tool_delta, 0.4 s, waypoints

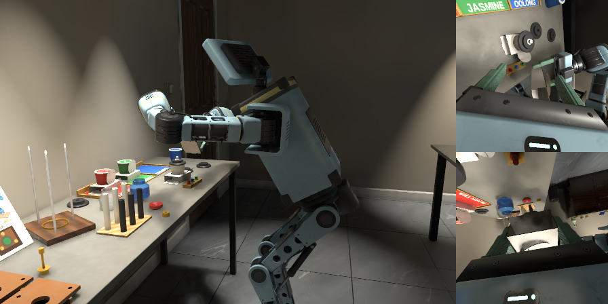R -173 344 1679, -25 51 -83, 96 3 -27, 84. L -273 257 1622, 19 75 64, 64 -59 49, 100. Base. Camera 533, 0 21 98, 100 1 0

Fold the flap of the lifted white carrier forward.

R500500500500500500496 L503497556508497534500 B500500500
